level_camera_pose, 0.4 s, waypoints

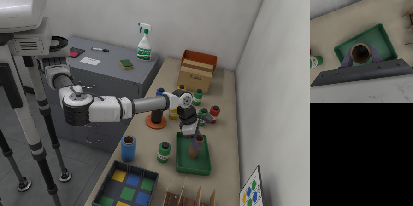R 252 657 596, 46 87 -17, -33 -1 -94, 44. Base. Camera 742, 7 61 79, 99 -11 0
R563664399546587483467499406044 B500500500

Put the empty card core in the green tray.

R563664399546587483467499406071
